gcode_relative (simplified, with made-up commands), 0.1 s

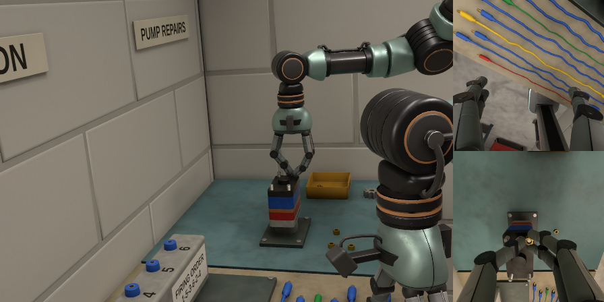R 448 -470 142, 0 0 -100, -92 39 0, 1, tips 0 -12 145, 12 7 146, -12 4 146. L 545 237 162, 0 0 -100, 0 -100 0, 126, tips 0 75 145, 12 -74 147, -12 -74 147. Base. Camera 789 686 521, -15 -95 -26, -98 18 -8

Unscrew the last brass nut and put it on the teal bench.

T1 G91 G1 X0.1 Y0.4 Z0.1 A0.0 B0.0 C0.9 S0.0
